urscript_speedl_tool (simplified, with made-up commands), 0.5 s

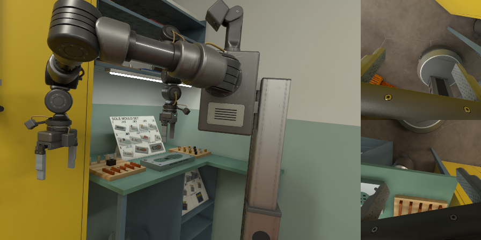R -43 180 1058, 0 100 0, -23 0 -97, 110. L -355 239 680, 0 100 0, 23 0 97, 110. Base. Camera 409, 1 9 100, 100 -8 0

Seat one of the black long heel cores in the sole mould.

right: speedl(in_tool([0.001, 0.002, 0.001, 0.00, 0.00, 0.00]), a=5)
right: rq_move(0)
left: speedl(in_tool([-0.001, -0.002, 0.000, 0.00, 0.00, 0.00]), a=5)
left: rq_move(0)
set_base([0.000, 0.000, -0.207])
